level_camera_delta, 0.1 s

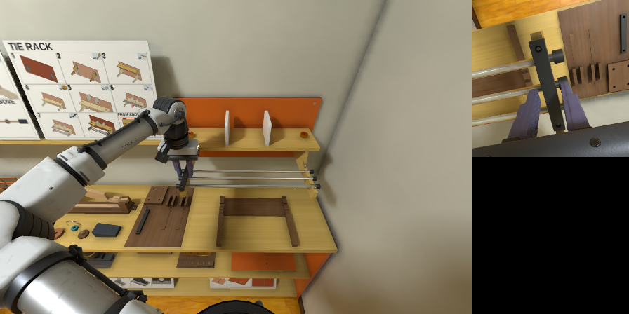R -170 431 448, 0 100 0, -100 0 0, 27. Base. Head 0 39. Camera 732, 0 63 78, 100 0 0

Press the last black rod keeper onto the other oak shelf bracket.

R498495499
